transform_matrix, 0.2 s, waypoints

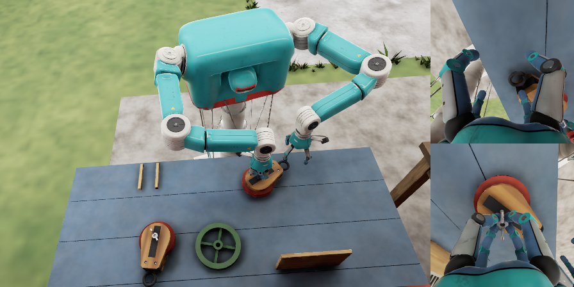R 447 -41 919, -1 0 -100, -19 98 1, 13, tips 0 -10 122, 11 0 121, 0 16 123, -15 0 123. L 394 141 903, 0 0 -100, 96 28 0, 98, tips 0 56 123, 56 0 123, 0 -56 123, -56 0 123. Base. Camera 975 -325 1944, -57 13 -81, 28 96 -4
right matrix: -0.982 -0.189 -0.010 0.447 -0.189 0.982 0.005 -0.041 0.009 0.007 -1.000 0.919; gripper: 0.013; thumb: 0.000 -0.010 0.122; index: 0.011 0.000 0.121; middle: 0.000 0.016 0.123; ring: -0.015 0.000 0.123
left matrix: -0.276 0.961 -0.003 0.394 0.961 0.276 -0.002 0.141 -0.002 -0.003 -1.000 0.903; gripper: 0.098; thumb: 0.000 0.056 0.123; index: 0.056 0.000 0.123; middle: 0.000 -0.056 0.123; ring: -0.056 0.000 0.123
base: 0.000 0.000 0.000

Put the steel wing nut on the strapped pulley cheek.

right matrix: -0.982 -0.189 -0.010 0.447 -0.189 0.982 0.006 -0.041 0.009 0.008 -1.000 0.919; gripper: 0.000; thumb: -0.001 0.007 0.111; index: -0.012 0.003 0.106; middle: -0.003 -0.016 0.099; ring: 0.017 0.003 0.098
left gripper: 0.099
